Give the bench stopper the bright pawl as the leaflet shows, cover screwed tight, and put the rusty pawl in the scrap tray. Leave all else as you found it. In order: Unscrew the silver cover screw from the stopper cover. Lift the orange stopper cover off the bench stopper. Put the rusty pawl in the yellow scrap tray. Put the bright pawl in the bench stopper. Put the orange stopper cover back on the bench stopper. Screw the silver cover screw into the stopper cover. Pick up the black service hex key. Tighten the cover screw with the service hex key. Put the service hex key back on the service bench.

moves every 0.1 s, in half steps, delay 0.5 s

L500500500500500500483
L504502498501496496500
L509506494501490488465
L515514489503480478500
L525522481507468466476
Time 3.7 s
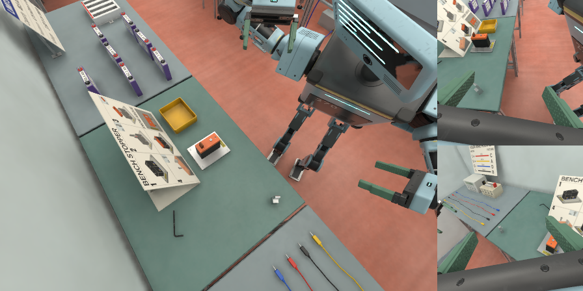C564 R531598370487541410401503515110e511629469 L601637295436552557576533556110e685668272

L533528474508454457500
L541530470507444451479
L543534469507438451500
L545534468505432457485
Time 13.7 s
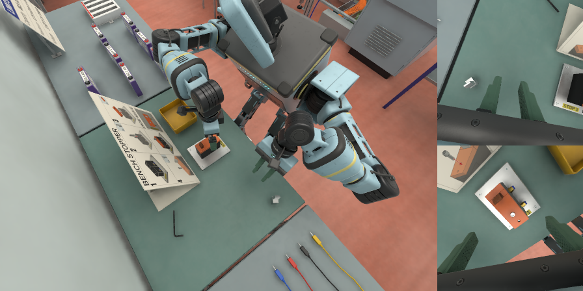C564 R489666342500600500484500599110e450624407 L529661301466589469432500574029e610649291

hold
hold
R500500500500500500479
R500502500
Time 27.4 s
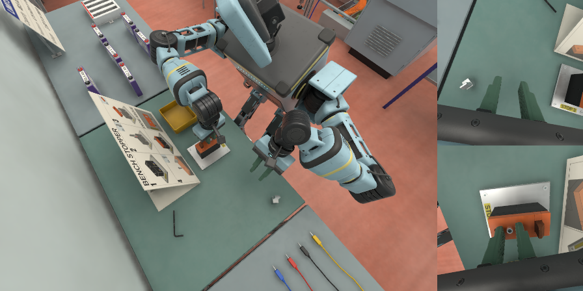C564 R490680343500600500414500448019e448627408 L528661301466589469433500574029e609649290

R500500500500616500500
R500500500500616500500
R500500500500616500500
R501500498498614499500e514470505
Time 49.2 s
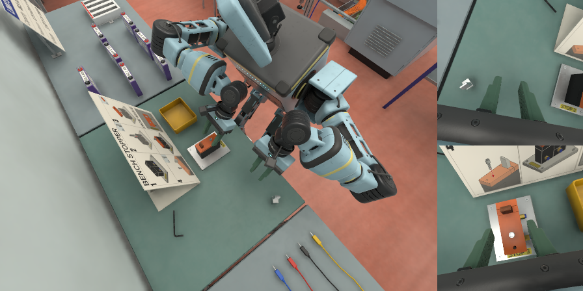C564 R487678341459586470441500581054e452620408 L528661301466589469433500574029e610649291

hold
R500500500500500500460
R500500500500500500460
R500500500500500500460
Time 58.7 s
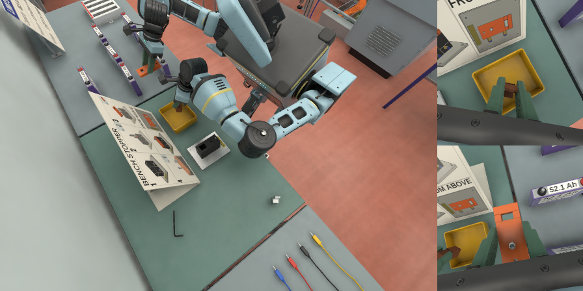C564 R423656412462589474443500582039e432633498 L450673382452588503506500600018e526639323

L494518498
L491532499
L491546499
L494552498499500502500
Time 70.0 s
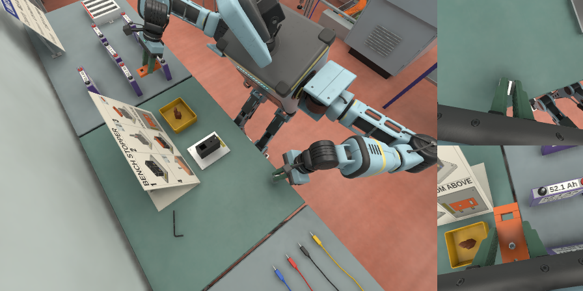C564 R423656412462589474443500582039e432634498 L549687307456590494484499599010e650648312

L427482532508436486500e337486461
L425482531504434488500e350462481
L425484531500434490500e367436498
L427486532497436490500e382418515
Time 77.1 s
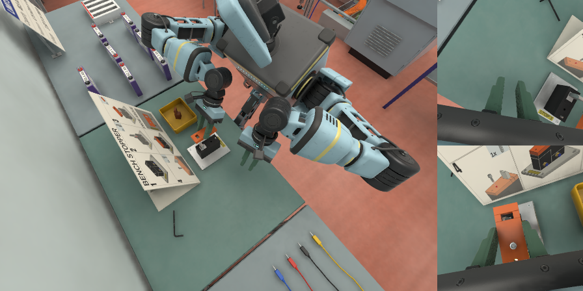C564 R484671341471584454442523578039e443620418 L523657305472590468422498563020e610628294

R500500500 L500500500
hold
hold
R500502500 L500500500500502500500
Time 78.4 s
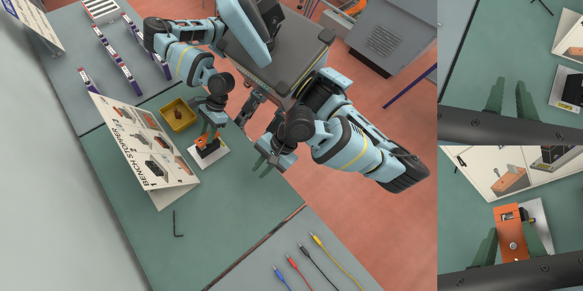C564 R485673340472584453442525578039e443622417 L528656300466589469433500574020e618631295

R501502498515500510500
R501504498518500513500
R501504498520500514500
R501504498518500513500
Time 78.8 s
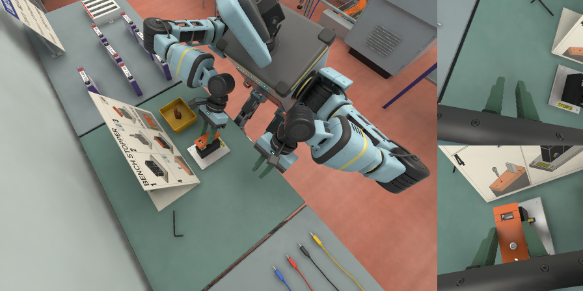C564 R485674340471584454443524578039e444622416 L528656301466589469433500574020e618631295

R500504500511500508500
R500504500505498503500
hold
hold
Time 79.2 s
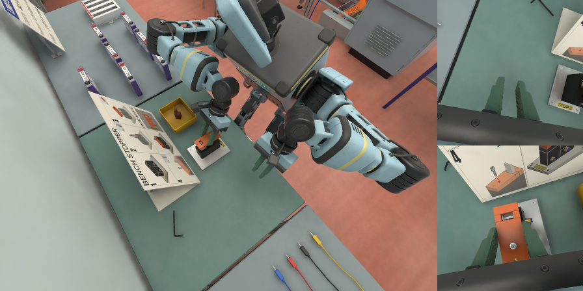C564 R485674339464586464441509580039e449620411 L528656301466589469433500574020e618631295

hold
R499502502
R497506500
R498514499
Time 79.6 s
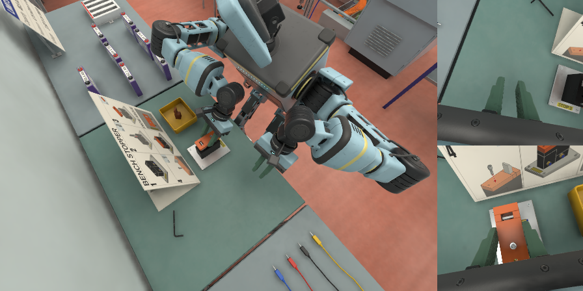C564 R485675339460586470440500580039e452619409 L528656300466589469433500574020e618631295

R500518500
R500520500
R500520500
R500518500
R500514500
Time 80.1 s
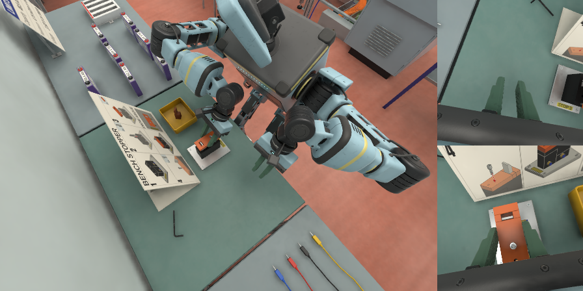C564 R485677339460587470440500580039e451620408 L528656301466589469433500574020e618631295

R500510500e504496498
R502506501e504496498
hold
hold
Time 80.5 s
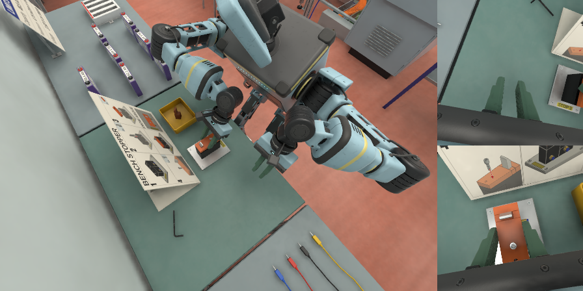C564 R485681339460586470440500580039e451622408 L528656300466589469433500574020e618631295

hold
R500504500501500498515
hold
hold
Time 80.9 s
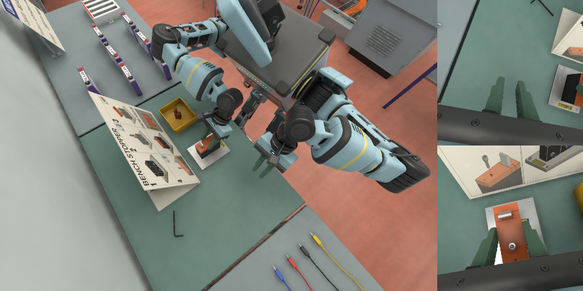C564 R485682339459586470440500580039e451622407 L528656301466589469433500574020e618631295

hold
R500498500
R503492502
R505484506
R509470509
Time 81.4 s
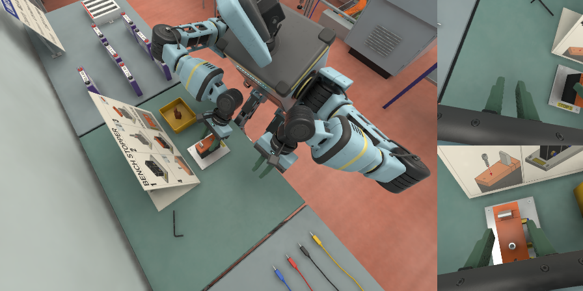C564 R485683339460587470440500580054e451622407 L528656300466589469433500574020e618631295

R511458508502496501494
R511454505509484504500
R508458506517470507492
R507472505526452508500
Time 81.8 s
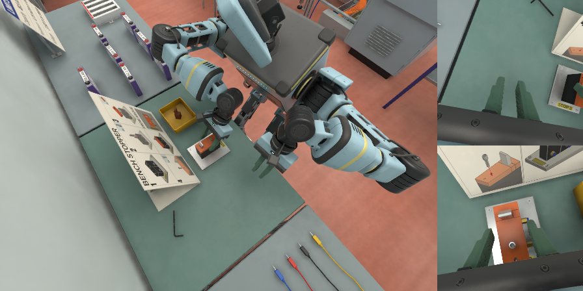C564 R486681340460587470440500580054e451621408 L528656300466589469433500574020e618631295

R503486502532438510495
R502494501534430511500
R502498501535426512496
R502498501534424511500
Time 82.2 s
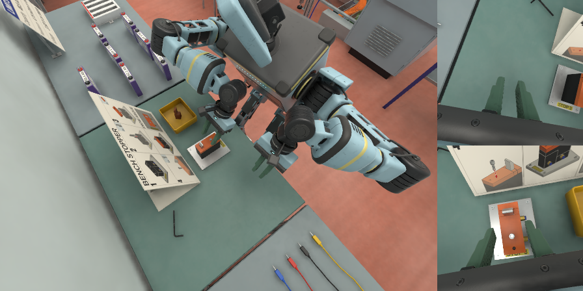C564 R488672341461587471431493572043e452617409 L529656300466589469433500574020e618631295

R502500501532422510495
R500500500532420510500
R500500500531420507495e497504500
R502500501530420506500
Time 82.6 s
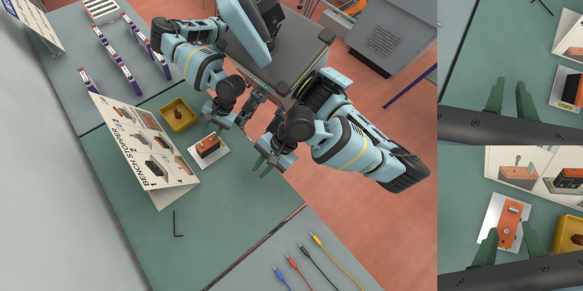C564 R488669342467591475407473525034e452617410 L528656301466589469433500574020e618631295

R502498501527418507496
R502500501525418506500
R500500500525418503500
R502498501523418502500
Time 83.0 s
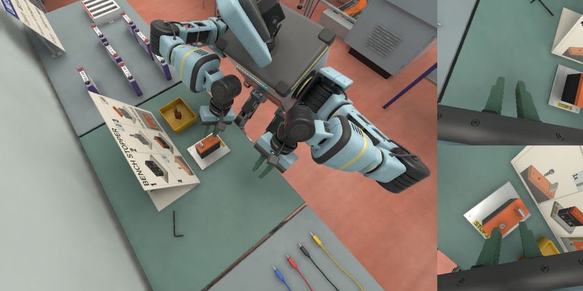C564 R489669342475595481417469454024e451619410 L528656300466589469433500574020e618631295

R502500501520418502500
R502500501519416501500
R502500501518416498500
R502498501517416497500
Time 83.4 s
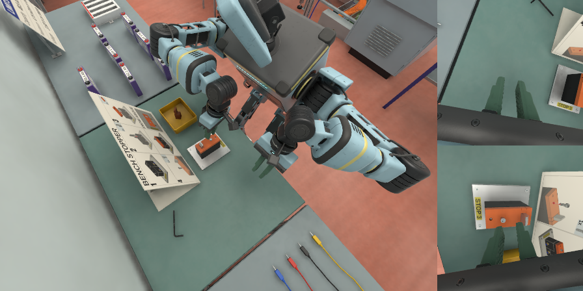C564 R489669342482598487462481410020e450622409 L528656300466589469433500574020e618631295

R502498501514416498500
R500500500512416496500
R500498500512418496500
R502500501511424495500
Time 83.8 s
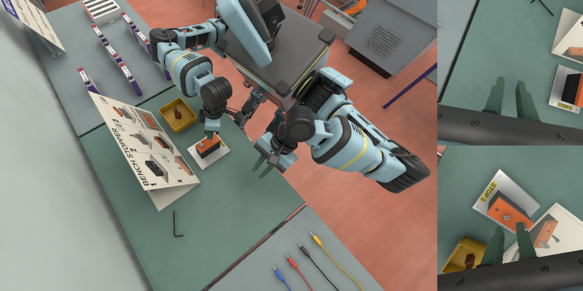C564 R489669342489599491516493401020e449626408 L528656301466589469433500574020e618631295

R502498501509434494500e503496500
R502500501505450496500e504478505
R502498501502468497500
R500500500501486498500
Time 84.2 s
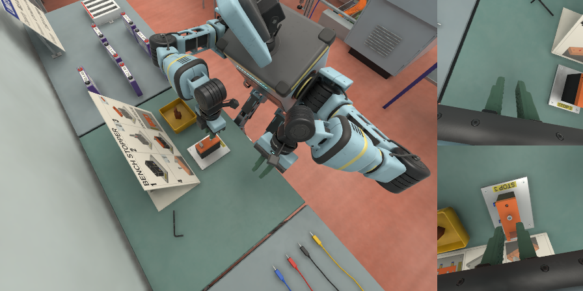C564 R489668342497600497576501435020e448630406 L528656300466589469433500574020e618631295

hold
R500500500500500500500
hold
hold
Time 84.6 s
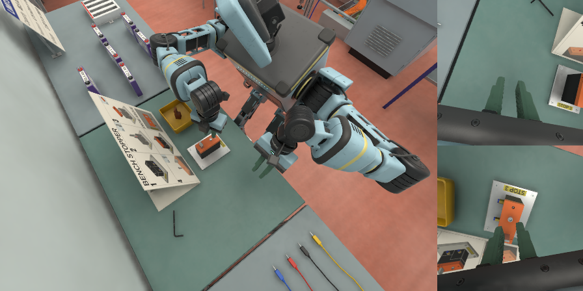C564 R490668343500600500593500462020e449628407 L529656301466589469433500574020e618631295

hold
R500510500
R500520500
R500534500
R500542500
R500540500499500502500
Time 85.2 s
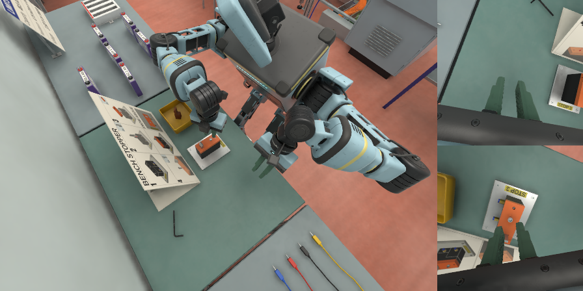C564 R490669343500600500593500464020e449628407 L528656300466589469433500574020e618631295

R500530500
R500520500
R500512500
hold
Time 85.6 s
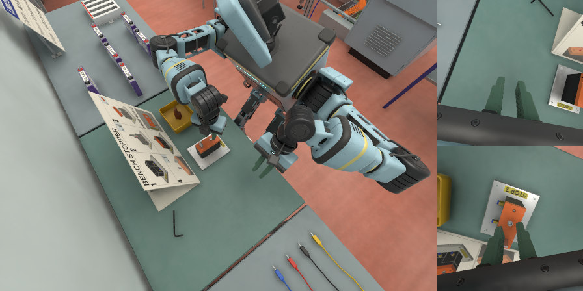C564 R490675343500600500593500464020e448632406 L528656301466589469433500574020e618631295

R500500500500500500479
hold
hold
hold
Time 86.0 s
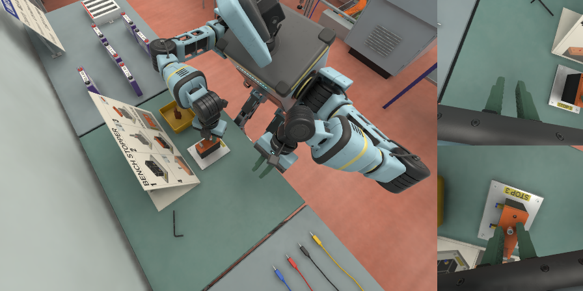C564 R490680343500600500593500464020e447634406 L528656300466589469433500574020e618631295

R500500500500508500500
R500500500500546500500
R500500500500590500500e502482504
R500500500498608499500
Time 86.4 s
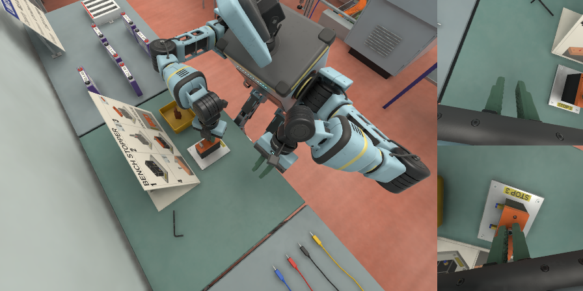C564 R490680343500600500593500463008e447634406 L528656300466589469433500574020e618631295

R498500499498612499500
R498500499501612498500
R498500499501614498500
R499500502500612500500e504478505
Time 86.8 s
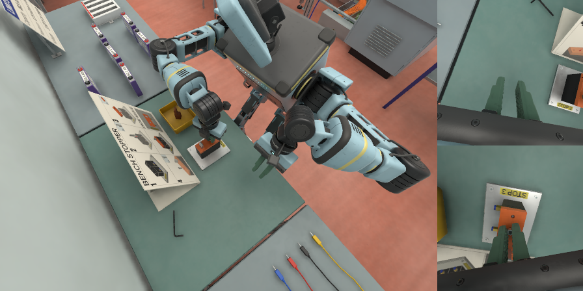C564 R490680343499600500567500426008e447633407 L528656300466589469433500574020e618631295

R499500502500612500500
R499500502500612500500
R499500502500612500500
R499500502500614500500e507478505
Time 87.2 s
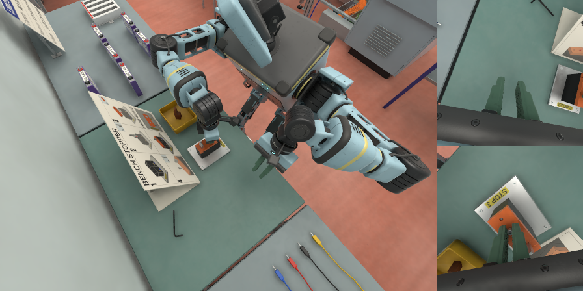C564 R490680343500600500499500400008e448630407 L529656301466589469433500574020e618631295

R499500502500612500500
R500500503500612500500
R500500503500612500500e511470505
R500500503501612498500
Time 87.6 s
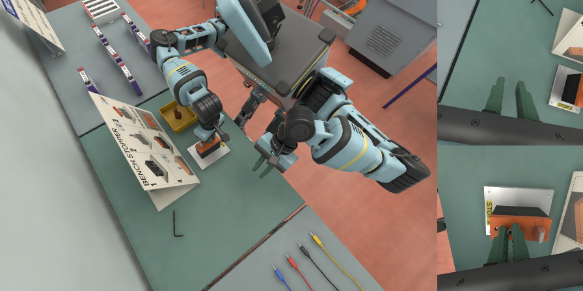C564 R490680342500600500424500435008e449626408 L529656300466589469433500574020e618631295

R500500503501612498500
R500500503500612500500
R503500502500612500500
R503500502501612498500e519468504
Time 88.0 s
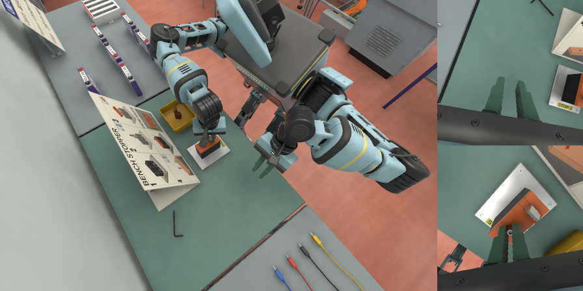C564 R490680342500600499403500526008e450620409 L528656300466589469433500574020e618631295

R503500502501612498500
R503500502501612498500
R503500500501604498500
R503500500500564500500
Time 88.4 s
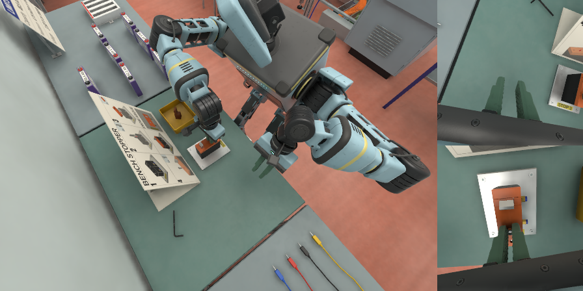C564 R489680342499600499447500585008e453615410 L528656300466589469433500574020e618631295

R503500500500522500500 L500500500
hold
hold
R503500500498500499511
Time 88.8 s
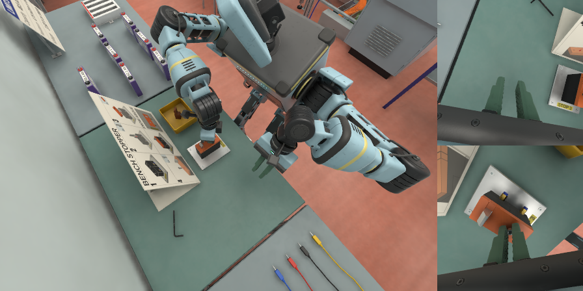C564 R489680343500600500533500595008e457608411 L528656301466589469433500574020e618631295

hold
R500498500500498500500
hold
R500500500500474500500
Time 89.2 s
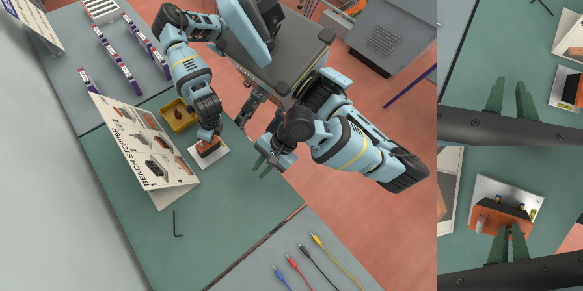C564 R489681343499600500537500593011e458608411 L528656301466589469433500574020e618631295

R500502500500428500500
R500502500500394500500
R500500500502384501500
R500500500500386503500e486524495
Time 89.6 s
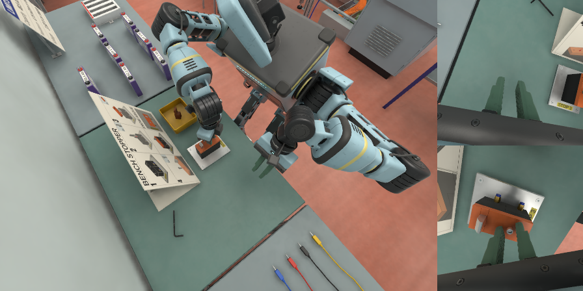C564 R490680343500600500534500594019e458607411 L528656301466589469433500574020e618631295

R500500500499386502500
R500500500500384500500
R500500500500384500500
R500500500500386500500
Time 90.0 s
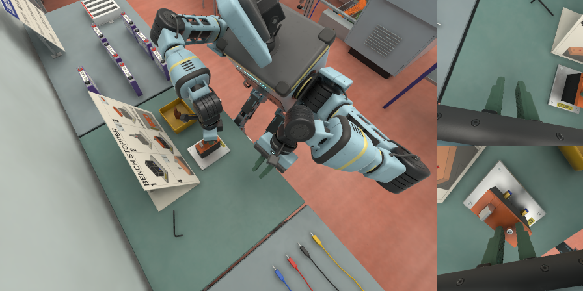C564 R490680343500600500469500595019e454613410 L528656301466589469433500574020e618631295

R500500500502386501500e493522495
R500500500500384503500
R500500500500384500500
R500500500500386500500e494516498
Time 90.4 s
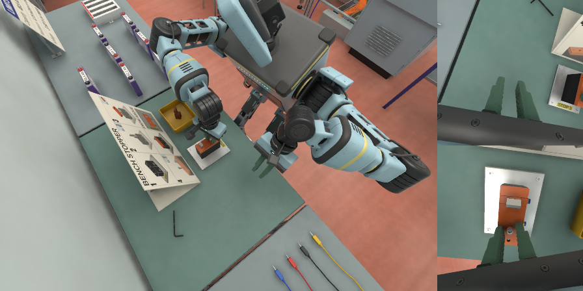C564 R490680343500600500407500536019e451619409 L528656301466589469433500574020e618631295

R500500500500384500500
R500500500500384500500
R500500500500384500500
R500500500499384502500
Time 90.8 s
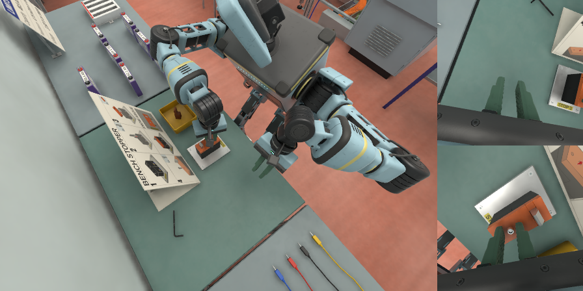C564 R490680343500600500412500452019e449625408 L529656300466589469433500574020e618631295

R500500500500386503500
R500500500502386501500e501510496
R500500500502384501500
R500500500500384500500
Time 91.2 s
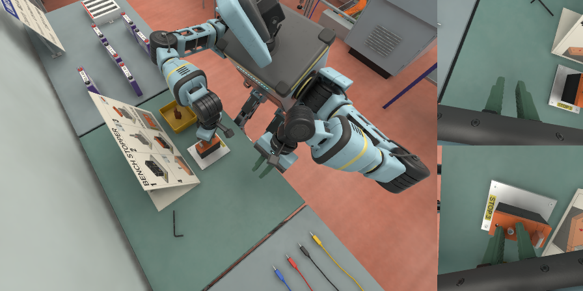C564 R490680343500600500482500402019e448629408 L528656301466589469433500574020e618631295

R500502500500384500500
R500500500500384500500
R500500500500386500500
R500500500499412502500
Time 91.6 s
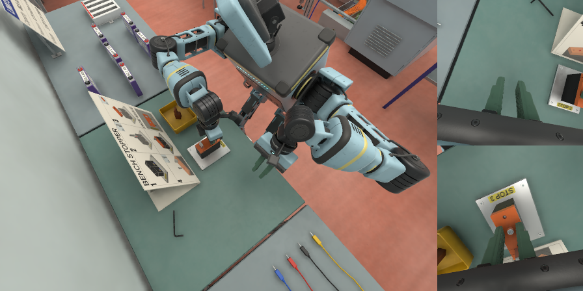C564 R490680343500600500564500423019e447632407 L528656301466589469433500574020e618631295

R500502500500458503500
R500500500502488501481
hold
hold
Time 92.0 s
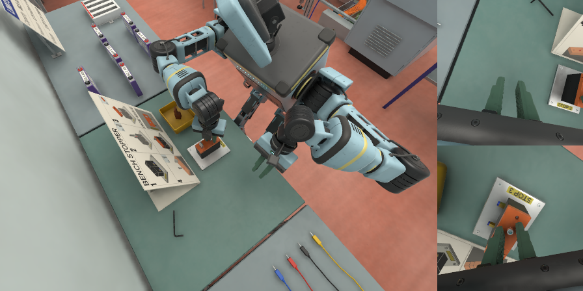C564 R490680343500600500600500500019e447636406 L528656301466589469433500574020e618631295

hold
R500500500498528499500e498488506
R500500500498574499500
R500500500500604500500
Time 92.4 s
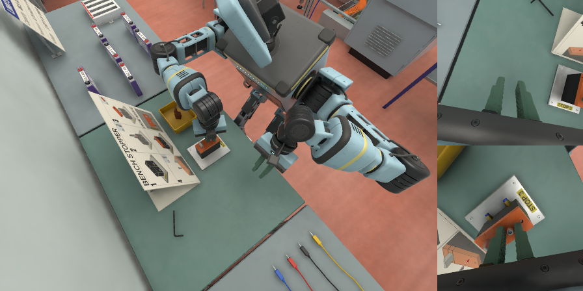C564 R490680343500600500598500519009e447637406 L528656300466589469433500574020e618631295

R500500500500614500500
R500500500500616500500
R500500500501616498500
R500500500500616497500
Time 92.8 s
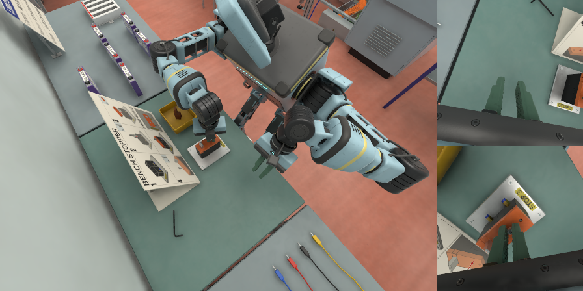C564 R490680343500600500600500493008e447635406 L528657301466589469433500574020e617632295

R500500500498616499500e501478506
R500500500500616500500
R500500500500614500500
R499500502500614500500
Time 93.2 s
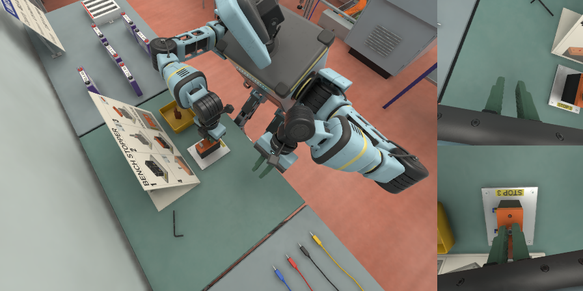C564 R490680343500600500559500419008e447633407 L528656300466589469433500574020e617632295

R499500502500616500500
R499500502500616500500e507476505
R499500502500614500500
R499500502500616500500
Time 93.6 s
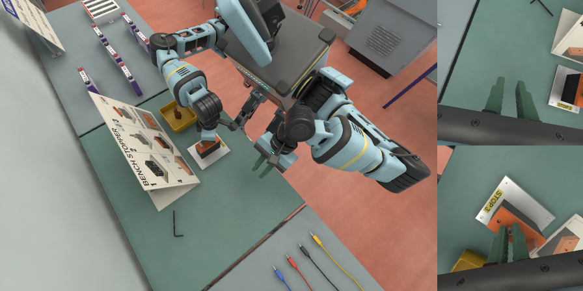C564 R490680343500600500475500403008e448629407 L528657301466589469433500574020e618631295

R500500503500616500500
R502500501500614500500e511472505
R502500501501616498500
R502500501501616498500
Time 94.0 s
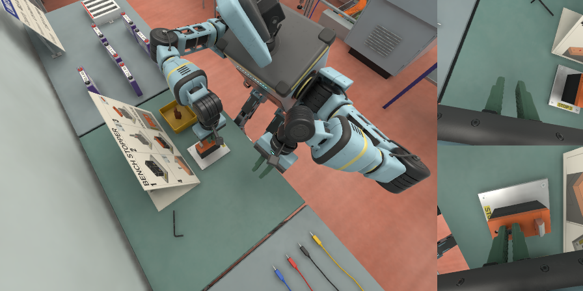C564 R490680342500600500406500467008e449624408 L529656300466589469433500574020e618631295

R502500501500614500500
R502500501500614500500e515468506
R502500501498616499500
R502500501498616499500
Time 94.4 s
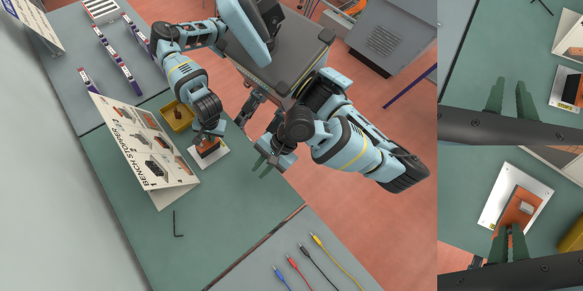C564 R490680343500600500409500543008e451619409 L528656301466589469433500574020e618631295

R502500501501614498500
R502500501501588498500
R503500500500542500500
hold
